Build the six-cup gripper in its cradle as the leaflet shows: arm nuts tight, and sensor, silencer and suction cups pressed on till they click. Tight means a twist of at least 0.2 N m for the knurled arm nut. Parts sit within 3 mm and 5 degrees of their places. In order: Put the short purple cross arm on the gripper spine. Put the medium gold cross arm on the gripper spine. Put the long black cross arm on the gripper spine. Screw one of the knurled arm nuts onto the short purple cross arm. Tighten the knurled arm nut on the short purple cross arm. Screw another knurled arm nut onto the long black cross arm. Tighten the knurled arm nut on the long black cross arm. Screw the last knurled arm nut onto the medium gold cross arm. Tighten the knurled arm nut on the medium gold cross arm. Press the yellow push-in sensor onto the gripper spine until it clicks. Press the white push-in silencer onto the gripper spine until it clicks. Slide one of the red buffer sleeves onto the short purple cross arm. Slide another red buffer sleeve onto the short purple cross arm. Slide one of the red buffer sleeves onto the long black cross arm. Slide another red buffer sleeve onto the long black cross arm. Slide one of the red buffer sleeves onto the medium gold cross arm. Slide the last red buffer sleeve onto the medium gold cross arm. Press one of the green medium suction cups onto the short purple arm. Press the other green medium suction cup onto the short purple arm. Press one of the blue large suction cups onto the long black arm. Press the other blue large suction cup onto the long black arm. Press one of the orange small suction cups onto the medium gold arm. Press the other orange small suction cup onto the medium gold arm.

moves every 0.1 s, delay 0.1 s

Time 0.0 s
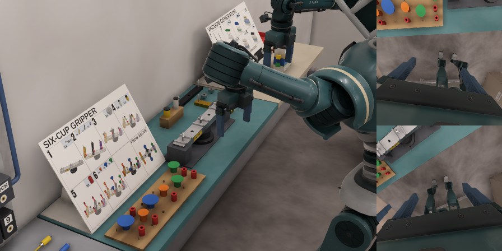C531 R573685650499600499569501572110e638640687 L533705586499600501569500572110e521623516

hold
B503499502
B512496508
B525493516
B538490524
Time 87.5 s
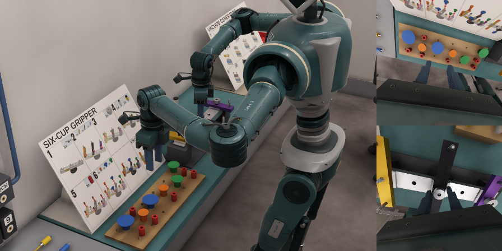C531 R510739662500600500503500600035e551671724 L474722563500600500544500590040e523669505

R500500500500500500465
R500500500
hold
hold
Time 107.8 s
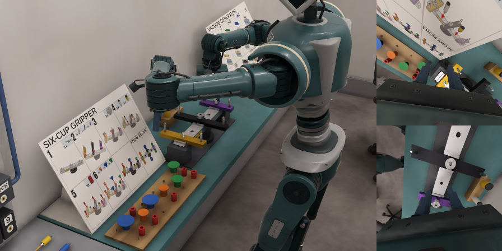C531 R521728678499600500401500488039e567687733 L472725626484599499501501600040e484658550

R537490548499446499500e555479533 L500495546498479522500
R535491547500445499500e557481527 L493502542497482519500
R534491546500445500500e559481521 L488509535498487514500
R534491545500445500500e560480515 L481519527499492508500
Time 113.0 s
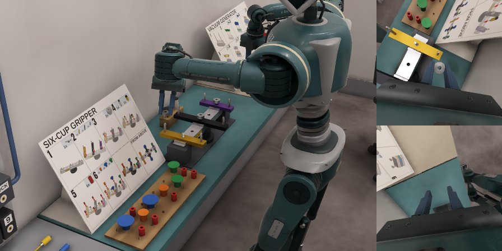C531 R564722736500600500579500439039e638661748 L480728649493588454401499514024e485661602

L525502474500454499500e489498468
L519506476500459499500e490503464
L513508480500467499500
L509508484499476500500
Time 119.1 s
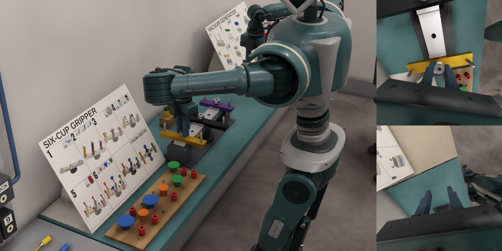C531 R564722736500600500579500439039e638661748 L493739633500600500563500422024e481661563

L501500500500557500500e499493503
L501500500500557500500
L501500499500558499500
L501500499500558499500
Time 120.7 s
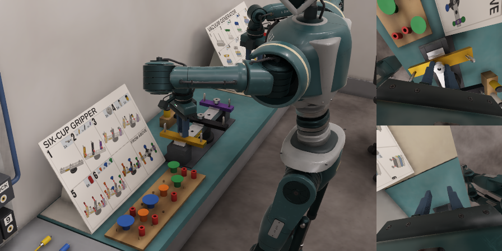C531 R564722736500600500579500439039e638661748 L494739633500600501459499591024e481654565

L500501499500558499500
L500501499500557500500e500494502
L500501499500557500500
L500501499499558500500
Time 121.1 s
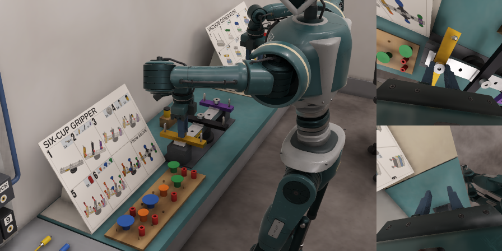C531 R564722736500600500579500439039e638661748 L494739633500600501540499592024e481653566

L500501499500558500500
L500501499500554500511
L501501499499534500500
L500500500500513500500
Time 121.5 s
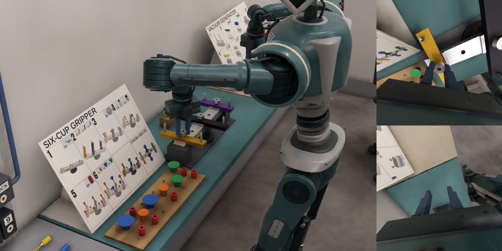C531 R564723736500600500579500439039e638661748 L494739633500600501594500534026e481652566

L500499501500502500500
L500499501500496500500
L500500500500476500500
L500500500500455500500e500500499
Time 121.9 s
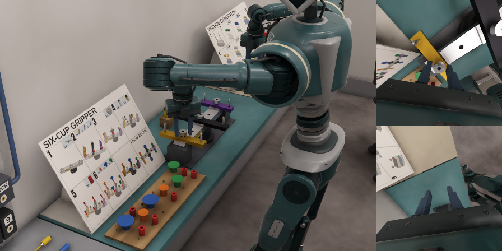C531 R564722736500600500579500439039e638661748 L494739633500600500597500523035e481652567

L500500500500443500500
L500500501500441500500
L500500500500440500500e500502498
L500500500500440500500
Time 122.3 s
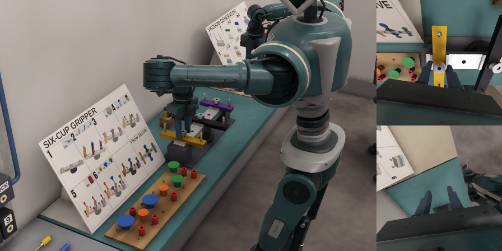C531 R564722736500600500579500439039e638661748 L494739633500600500564500577035e481653566

L500500500500440500500
L500500500499441500500
L500500500499441500500e500502501
L500500500500440501500
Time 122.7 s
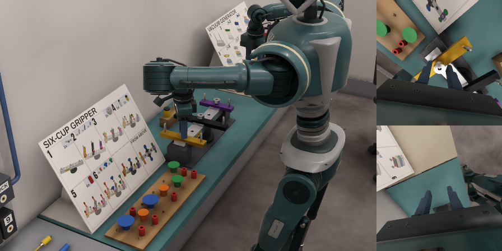C531 R564722736500600500579500439039e638661748 L494739633500600500473500596035e481655565

L500500500500440501500
L500500500500441500500e500503498
L499500500500441500500
L500500500500440500500
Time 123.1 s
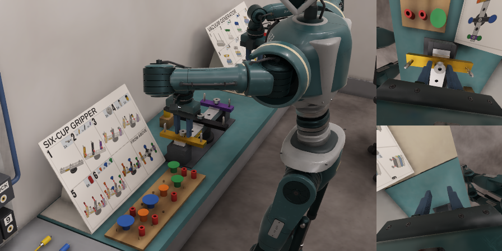C531 R564722736500600500579500439039e638661748 L494739633500600500410500543035e481656565

L500501500499440500500e500504500
L500500500499441500500
L500500500500441501500
L500500500500440501500e500503498
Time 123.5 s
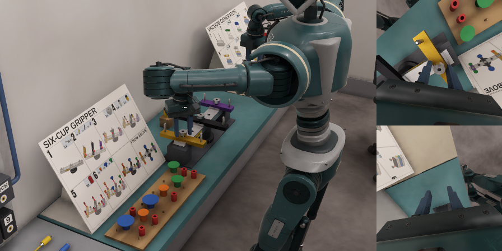C531 R564722736500600500579500439039e638661748 L494739633500600500408500460035e481657564

L500500500500440500500
L500500500500444500500
L500500500500464500500
hold
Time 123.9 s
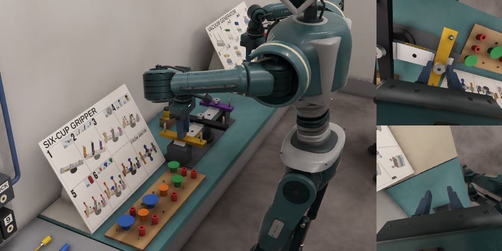C531 R564722736500600500579500439039e638661748 L494739633500600500469500405035e481659563

L500500500500498500500
hold
L500500500500496500500
L500500500500477500500e500499501
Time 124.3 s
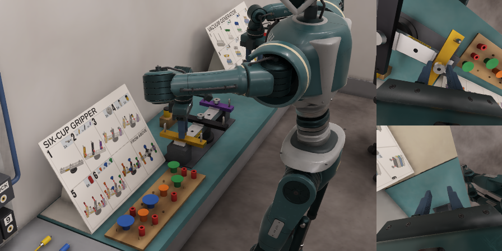C531 R564722736500600500579500439039e638661748 L494739633500600500481500402035e481660563

L500500500500459500500
L500500500500467500500
L500500500499486500500
hold
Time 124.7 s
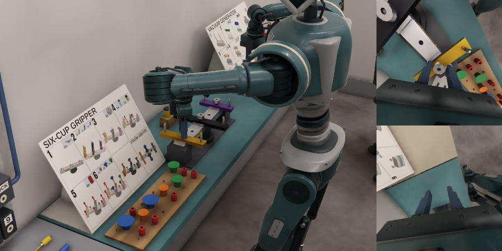C531 R564722736500600500579500439039e638661748 L494739633500600501521501402035e481660563

L500500500500500500500
L500500500500500500465
hold
hold
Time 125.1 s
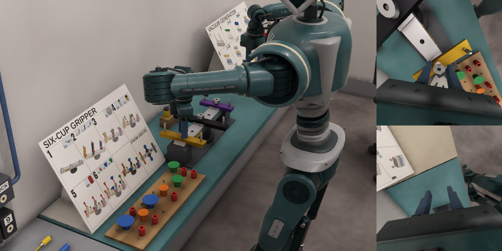C531 R564722736500600500579500439039e638661748 L494739633500600500523500403035e481660563

hold
L500500500500504500500
L500500500500524500500
L500500500500546500500e499494501
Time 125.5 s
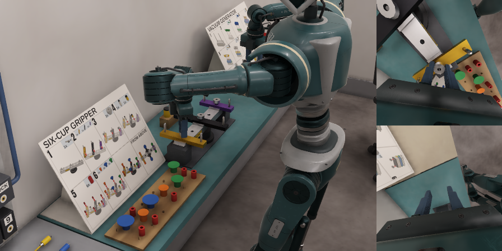C531 R564722736500600500579500439039e638661748 L494739633500600500523500403025e481660563

L500500500500557500500
L500500500500559500500
L500500500501560499500
L500500500501560499500e500494500
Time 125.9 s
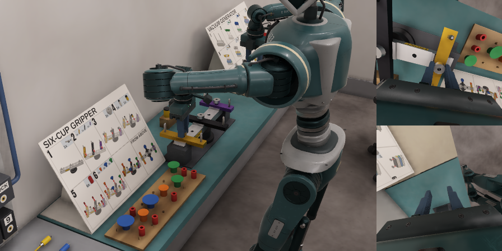C531 R564722736500600500579500439039e638661748 L494739633500600500451500413025e481659564

L500500500500560500500
L500500500500559500500
L500500500500559500500
L500500500500560500500e500495503
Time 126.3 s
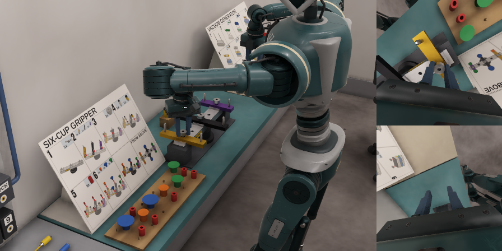C531 R564722736500600500579500439039e638661748 L494739633500600500402500480024e481657565

L501500500500560499500
L501500500500560499500
L501500500500560499500
L501500500500559499500e500495502
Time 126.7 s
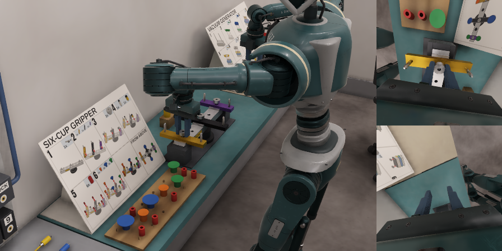C531 R564722736500600500579500439039e638661748 L493739633499600500421500561024e481656565

L501500500500559499500
L501500500500560499500
L501500499500560499500
L501500499500560499500e500495501
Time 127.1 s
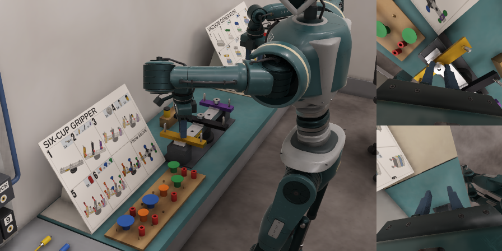C531 R564722736500600500579500439039e638661748 L493739633499600500495500600024e481654566

L501500499500559499500
L501500499500559499500
L501500499500560499500
L501500499500556499511
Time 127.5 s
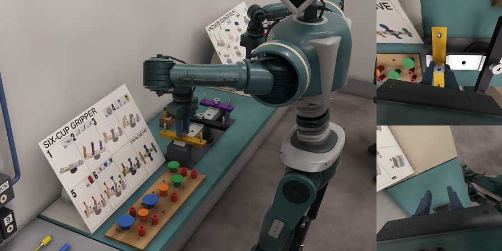C531 R564722736500600500579500439039e638661748 L493739633499600501572500570024e481653566

L501500499500536499500
hold
hold
hold
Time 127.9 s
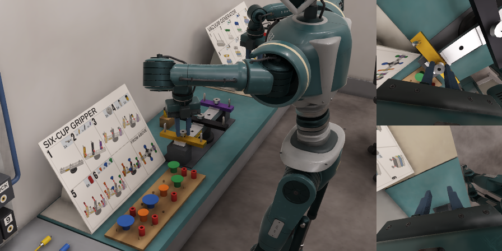C531 R564722736500600500579500439039e638661748 L494739633500600501597500523027e481653566

L500500500500500500500
L500500500500496500500e500496501
L500500500499476500500
L499500500499455500500
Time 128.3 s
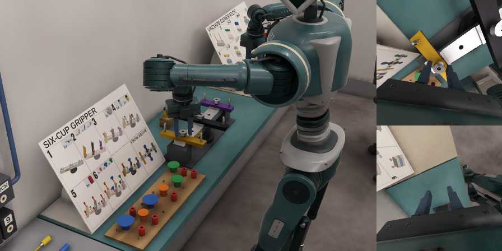C531 R564722736500600500579500439039e638661748 L494739633500600501597500525035e481652566

L500500500500443500500
L500500500500440500500e500502497
L500500500500440500500
L500500500500441501500
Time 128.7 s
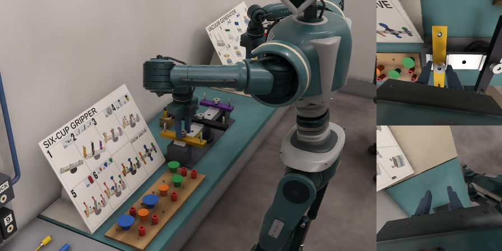C531 R564722736500600500579500439039e638661748 L494739633500600500555500584035e481653566

L500500500500441501500
L500500500500440500500e500502499
L500500500500440500500
L500500500500441500500
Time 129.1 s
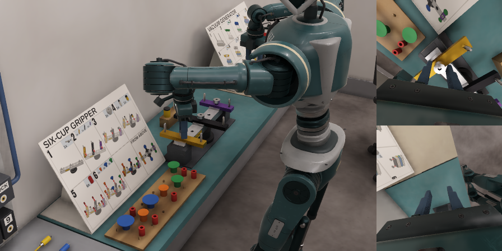C531 R564722736500600500579500439039e638661748 L494739633500600500473500596035e481655565

L500500500500441500500e500502498
L499500500500440500500
L500500500500440500500
L500500500500440500500
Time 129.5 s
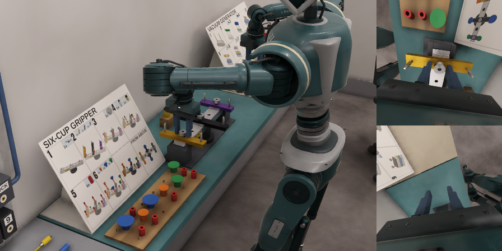C531 R564722736500600500579500439039e638661748 L494739633500600500410500543035e481656565

L500500500499441500500e500502501
L500500500499441500500
L500500501500441500500
L500500500500440501500
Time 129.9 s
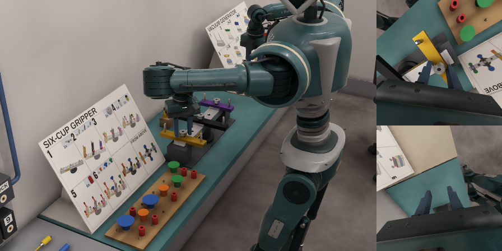C531 R564722736500600500579500439039e638661748 L494739633500600500405500470035e481657564

L500500500500440500500e500502500
L500500500500440500500
L500500500499441500500
L501500500499445500500
